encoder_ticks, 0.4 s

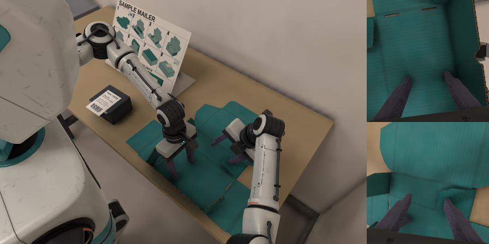R joints 64 28 -59 75 84 -87 31, 534 -91 48, -6 42 -91, 14 -90 -42, 72. L joints 93 12 -108 99 89 -63 6, 399 -39 17, 2 -16 -99, -99 -15 0, 72. Torso joints 310. Base. Camera 144 -365 790, 39 49 -78, 78 -62 0
2772,2363,1379,2903,3004,1054,2400,72,3105,2182,816,3175,3063,1333,2112,72,310,0,0,2048

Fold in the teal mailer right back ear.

2844,2372,1337,2894,2940,967,2412,66,3097,2181,811,3169,3055,1342,2110,72,309,0,0,2048
